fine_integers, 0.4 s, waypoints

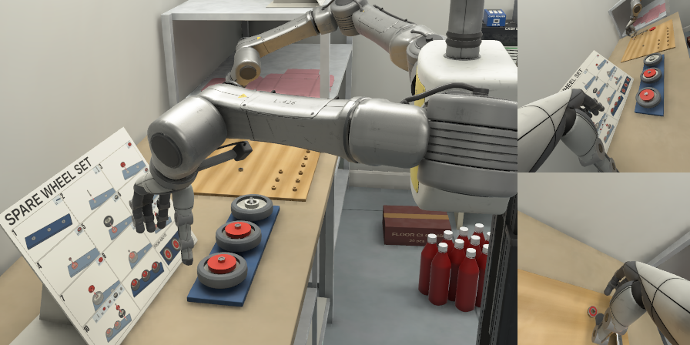R 706 -530 56, 2 -1 -100, 94 -35 2, 22, tips 15 24 122, 17 78 124, 7 47 81, -11 43 71. L 501 442 231, 0 0 -100, -71 70 0, 104, tips 9 10 133, 25 -112 135, 6 -113 135, -11 -113 131. Base. Camera 186 1227 708, 20 -89 -41, -98 -20 -4
70577,-52957,5603,25668,17861,171,2238,1526,2375,12235,1689,7801,12366,684,4663,8050,-1059,4345,7100,50088,44236,23139,-12102,28976,-58,10370,876,998,13307,2487,-11245,13485,648,-11258,13531,-1134,-11325,13128,0,0,0

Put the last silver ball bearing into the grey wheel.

70559,-52777,1204,25671,17868,165,2248,1495,2399,12234,1709,7828,12406,685,4665,8062,-1063,4404,7078,50103,44214,23138,-12103,28981,-79,10370,876,998,13307,2488,-11245,13485,650,-11258,13531,-1132,-11325,13128,2,-20,-2
